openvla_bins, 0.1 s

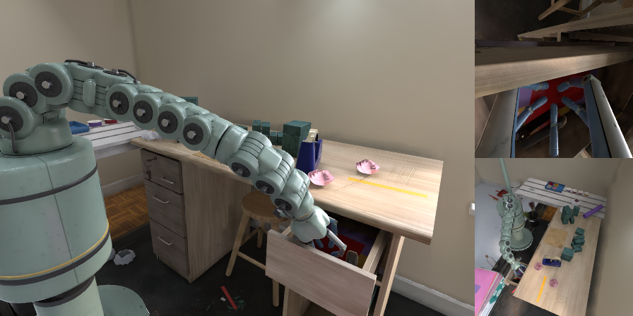R 248 265 734, 46 68 57, 89 -36 -28, 36, tips 0 -28 189, 20 -7 187, 13 18 187, -13 18 187, -20 -6 187. Camera 523, 0 -94 -34

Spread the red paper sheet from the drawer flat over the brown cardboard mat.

128 127 127 128 128 129 94 128 128 128 128 128 128 128 128 128 128 128 128 128 128 128
